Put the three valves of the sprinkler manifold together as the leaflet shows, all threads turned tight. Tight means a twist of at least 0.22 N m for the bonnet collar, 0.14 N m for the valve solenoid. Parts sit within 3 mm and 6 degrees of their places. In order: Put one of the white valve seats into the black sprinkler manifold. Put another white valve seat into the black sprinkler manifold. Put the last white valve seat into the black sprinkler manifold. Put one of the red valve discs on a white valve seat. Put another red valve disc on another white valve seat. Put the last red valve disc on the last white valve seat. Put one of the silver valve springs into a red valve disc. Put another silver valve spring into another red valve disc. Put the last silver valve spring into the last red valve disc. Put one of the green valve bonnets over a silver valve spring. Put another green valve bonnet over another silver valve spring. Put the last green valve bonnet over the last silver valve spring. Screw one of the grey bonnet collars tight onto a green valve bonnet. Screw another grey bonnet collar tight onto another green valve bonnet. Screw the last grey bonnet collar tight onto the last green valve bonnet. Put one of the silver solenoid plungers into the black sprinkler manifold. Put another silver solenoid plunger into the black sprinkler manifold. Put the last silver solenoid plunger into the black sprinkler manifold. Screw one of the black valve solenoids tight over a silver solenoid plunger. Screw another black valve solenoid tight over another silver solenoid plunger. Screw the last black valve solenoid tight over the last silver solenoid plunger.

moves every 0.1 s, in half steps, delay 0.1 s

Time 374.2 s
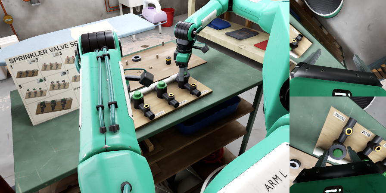C537 R537639467500600500465500406065e602573533 L475599352500600500462500408110e497561263

R502498498500500500482
hold
hold
hold
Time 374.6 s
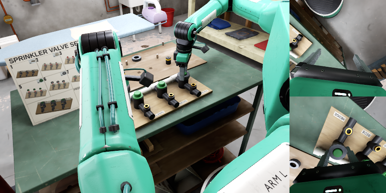C537 R537639467500600500465500406055e602573533 L475599352500600500462500408110e497561263

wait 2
R502498500500522500500
R502500500500548500500
R502500500500574500500e500498500
R502500500500592500500
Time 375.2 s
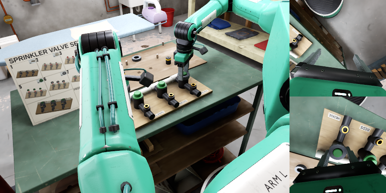C537 R537639467500600500443500418055e602573533 L475599352500600500462500408110e497561263

R502500500498600500500
R502500500498604500500
R502500500500604500500e498502502
R502500500500602502500
